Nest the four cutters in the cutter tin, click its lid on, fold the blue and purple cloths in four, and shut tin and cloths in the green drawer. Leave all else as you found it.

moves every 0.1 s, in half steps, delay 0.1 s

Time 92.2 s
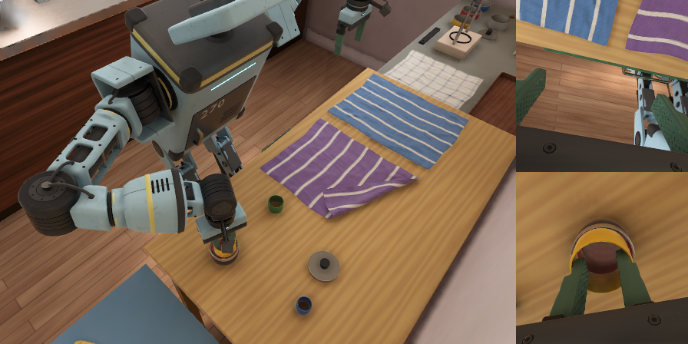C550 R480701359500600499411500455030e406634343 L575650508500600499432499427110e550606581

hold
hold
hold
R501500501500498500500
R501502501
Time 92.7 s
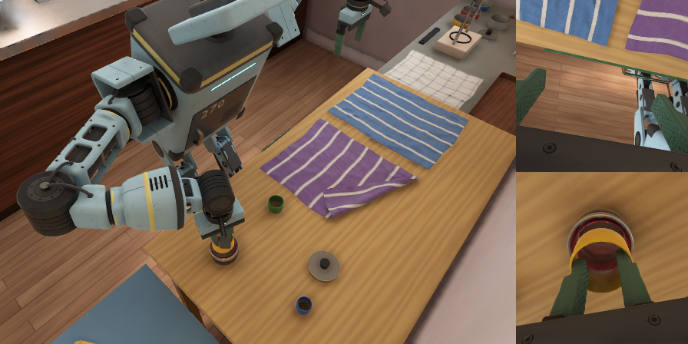C550 R480701359500600500411500454030e405634343 L575650508500600499432499427110e550606581

R500514500
R500528500
R500540500
R500546500
R499544501
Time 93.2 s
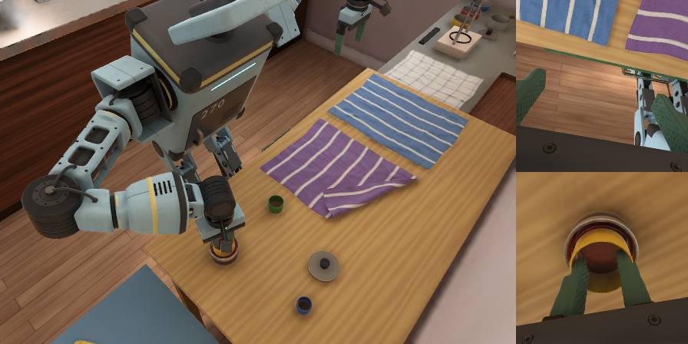C550 R480709359500600500411500454030e407637343 L575650508500600499432499427110e550606581

R499538501
R500522500
hold
hold
R500500500500500500490
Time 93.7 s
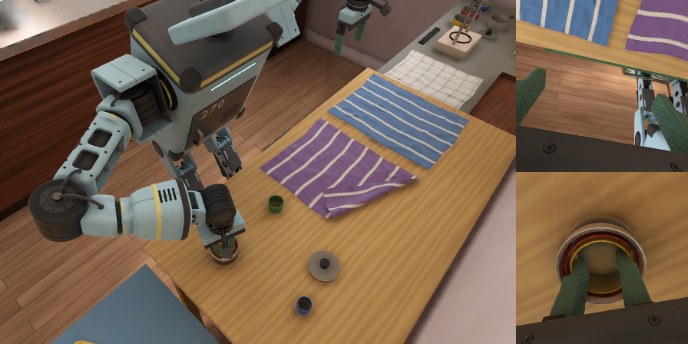C550 R480714360500600500411500454030e407639343 L575650508500600499432499427110e550606581

R500500500500500500490
R500500500500500500492
R500498500500500500497
hold
hold
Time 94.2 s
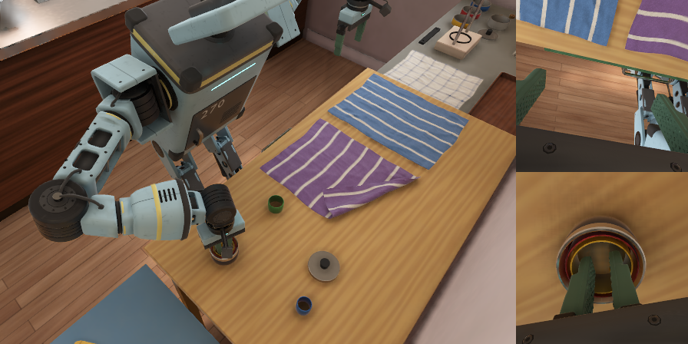C550 R480714360500600500411500454017e407639343 L575650508500600499432499427110e550606581

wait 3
R500480500
R501458501e496478501
R511438509
R524430524
R545452546
